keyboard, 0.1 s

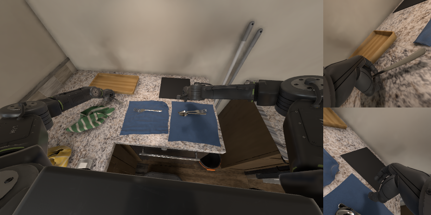R 147 519 447, -1 100 9, 0 -9 100, 33, tips 12 16 104, 18 62 105, 3 62 105, -11 63 102, -23 64 92. L -364 618 518, 1 100 3, -26 3 -97, 0, tips 14 -34 90, 17 -43 91, 5 -37 55, -8 -35 48, -18 -34 44. Base. Head 6 54. Camera 1542, 0 81 58, 100 0 0

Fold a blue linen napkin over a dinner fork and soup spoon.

L> r2
